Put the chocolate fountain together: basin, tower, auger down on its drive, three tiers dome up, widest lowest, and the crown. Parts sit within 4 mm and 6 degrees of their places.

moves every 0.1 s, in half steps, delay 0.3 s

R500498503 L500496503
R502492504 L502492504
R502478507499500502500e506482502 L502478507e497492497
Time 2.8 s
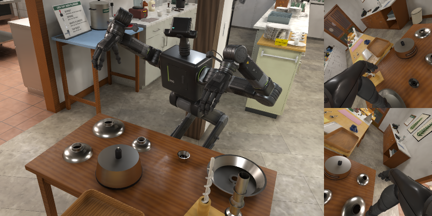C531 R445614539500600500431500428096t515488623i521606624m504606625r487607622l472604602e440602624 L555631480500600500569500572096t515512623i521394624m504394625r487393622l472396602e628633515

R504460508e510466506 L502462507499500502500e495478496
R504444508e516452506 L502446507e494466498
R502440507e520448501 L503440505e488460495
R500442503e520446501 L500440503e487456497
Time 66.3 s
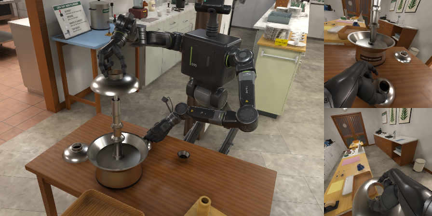C531 R462598470531571437410500455035t515511624i515578625m507545562r490543556l478542551e476596584 L490698516435571528540500592038t515489624i515417626m506456574r490460566l479461559e603656496

R502556504
R500542503
R500526503
hold
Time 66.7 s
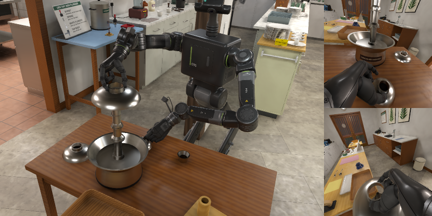C531 R462612469531571437410500456035t515511624i515578625m507545562r490543556l478542551e473603586 L490698516436571528540500592038t515489624i515417626m506456574r490460566l479461559e603656496

hold
R502496504
hold
R502498504
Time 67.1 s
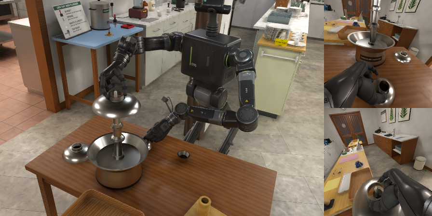C531 R462617469531571437410500456035t515511624i515578625m507545562r490543556l478542551e472605587 L490698516435571528540500592038t515489624i515417626m506456574r490460566l479461559e603656496

R498512506
R495530506
R496546505
R500554503
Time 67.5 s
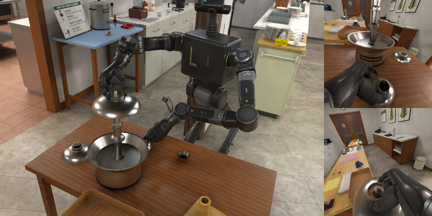C531 R462617469531571437410500456035t515511624i515578625m507545562r490543556l478542551e471606587 L490698516435571528540500592038t515489624i515417626m506456574r490460566l479461559e603656496

R502562504
R502560504498500499500
R500560503
R500560503
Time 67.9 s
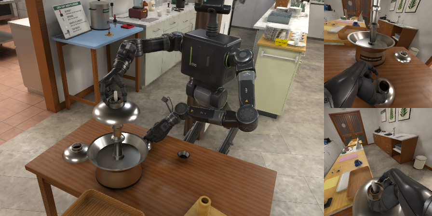C531 R461627469531571437410500456035t515511624i515578625m507545562r490543556l478542551e470612588 L490698516435571528540500592038t515489624i515417626m506456574r490460566l479461559e603656496

R500554503
R502546504
R502538504
R502528504
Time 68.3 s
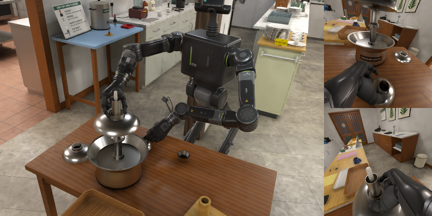C531 R461640469531571437410500456035t515511624i515578625m507545562r490543556l478542551e469618590 L490698516435571528540500592038t515489624i515417626m506456574r490460566l479461559e603656496

R500528503
R500530503
R502538501
R500544503
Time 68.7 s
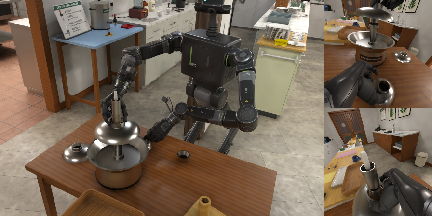C531 R461648469531571437410500456035t515512624i515578625m507545562r490543556l478542551e469622590 L490698516435571528540500592038t515489624i515417626m506456574r490460566l479461559e603656496

R500544503
R500534503
R502526504
R502520504
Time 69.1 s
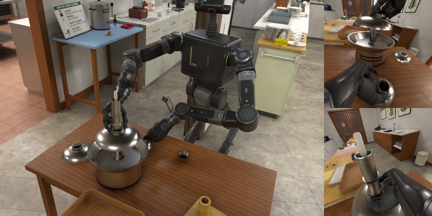C531 R461657469531571437410500456035t515511624i515578625m507545562r490543556l478542551e470627590 L490698516435571528540500592038t515489624i515417626m506456574r490460566l479461559e603656496

R500512503
hold
hold
hold
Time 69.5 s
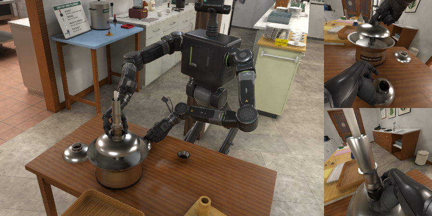C531 R461663469531571437410500456035t515512624i515579625m507545562r490543556l478542551e470629590 L490698516435571528540500592038t515489624i515417626m506456574r490460566l479461559e603656496

hold
hold
R500494506
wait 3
Rt500511499i501489499
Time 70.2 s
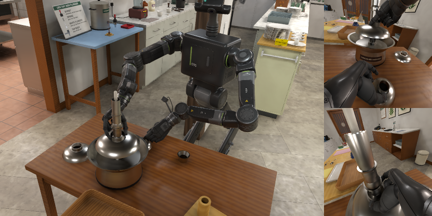C531 R461663469531571437410500456035t515512624i515578625m507545562r490543556l478542551e470629590 L490698516435571528540500592038t515489624i515417626m506456574r490460566l479461559e603656496

Rt500501500i500499500
Rt500499500i500501500
Rt500498500i500501500
R500498503t500498500i500501500
